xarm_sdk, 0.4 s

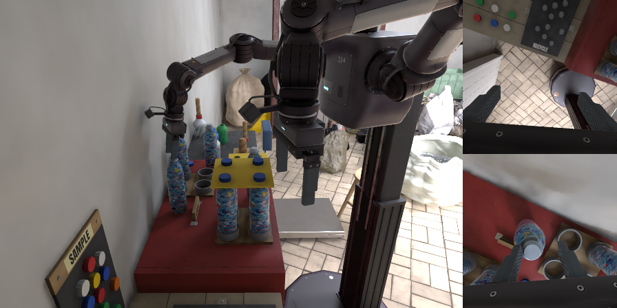R 675 -159 1132, 19 5 -98, 27 -96 0, 50. L 455 427 1309, 0 0 -100, 0 -100 0, 110. Base. Camera 665 882 1602, -18 -88 -43, -97 22 -4
right.set_servo_cartesian([674.7, -158.7, 1131.6, -179.9, -11.5, 15.5])
right.set_gripper_position(387)
left.set_servo_cartesian([455.2, 427.1, 1308.8, 179.9, 0.1, 0.0])
left.set_gripper_position(850)
base.move(0.0, 0.0, 0.0)

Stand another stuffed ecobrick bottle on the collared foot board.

right.set_servo_cartesian([675.4, -152.9, 1129.6, -180.0, -11.4, 15.5])
left.set_servo_cartesian([455.5, 429.3, 1308.1, 179.9, 0.1, 0.0])
base.move(0.1, -0.1, 0.0)
